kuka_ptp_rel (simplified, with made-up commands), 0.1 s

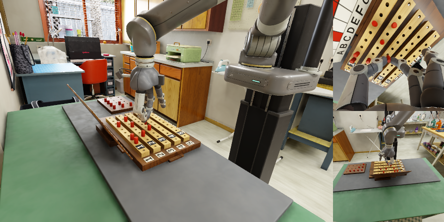R joints -45 59 -65 107 39 71 73, 575 -28 100, -5 -5 -100, -73 -68 7, 5, tips 0 -15 175, 30 95 176, 0 14 177, -30 108 171. Torso joints 844. Camera 817 528 362, -47 -80 -37, -87 49 6

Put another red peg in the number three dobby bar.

PTP_REL {A1 0.06, A2 0.20, A3 0.24, A4 0.18, A5 0.44, A6 -0.36, A7 -0.09}
GRIP(0.0)
